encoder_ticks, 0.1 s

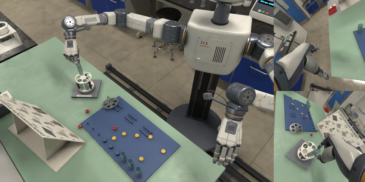R joints 102 108 -87 71 117 -83 -60, 318 -698 192, 4 3 -100, 91 41 5, 9, tips 15 30 124, 15 64 125, 6 45 62, -10 42 56, -22 42 51. L joints 80 31 -60 100 51 -97 56, 608 112 230, 0 0 -100, -100 0 0, 96, tips 15 12 123, 21 -106 124, 4 -106 125, -13 -107 122, -28 -104 102. Torso joints 632. Base. Camera 1084 14 1008, -61 -28 -74, -37 93 -6
3206,3279,1060,2861,3382,1103,1363,9,15,30,124,15,64,125,6,45,62,-10,42,56,-22,42,51,2953,2395,1367,3187,2631,940,2686,96,15,12,123,21,-106,124,4,-106,125,-13,-107,122,-28,-104,102,632,0,0,2048

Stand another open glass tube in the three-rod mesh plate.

3204,3279,1054,2863,3381,1107,1362,0,16,41,121,17,54,122,6,44,63,-10,42,56,-22,42,51,2953,2395,1367,3187,2631,940,2686,96,15,12,123,21,-106,124,4,-106,125,-13,-107,122,-28,-104,102,632,0,0,2048
